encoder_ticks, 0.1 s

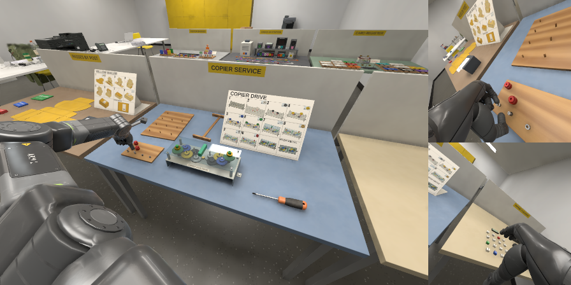R joints -31 63 45 131 57 -52 22, 405 -411 223, 42 2 -91, 91 5 42, 96, tips 15 -12 123, 21 106 124, 4 106 125, -13 107 122, -28 104 102. L joints 31 93 -57 70 63 -47 74, 309 785 58, 0 0 -100, -24 -97 0, 11, tips 17 -28 107, 18 -65 107, 6 -44 74, -10 -40 66, -21 -39 60. Torso joints 296. Base. Head 37 38. Camera 77 53 597, 61 47 -64, 60 -80 -2
1697,2763,2556,3538,2694,1456,2301,96,15,-12,123,21,106,124,4,106,125,-13,107,122,-28,104,102,2403,3103,1396,2840,2765,1513,2891,11,17,-28,107,18,-65,107,6,-44,74,-10,-40,66,-21,-39,60,296,0,0,2048,2468,2480

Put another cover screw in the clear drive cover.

1697,2764,2556,3539,2694,1456,2302,96,15,-12,123,21,106,124,4,106,125,-13,107,122,-28,104,102,2397,3091,1391,2831,2757,1524,2901,11,17,-29,107,17,-65,107,6,-44,74,-10,-40,66,-21,-39,60,296,0,0,2048,2468,2480
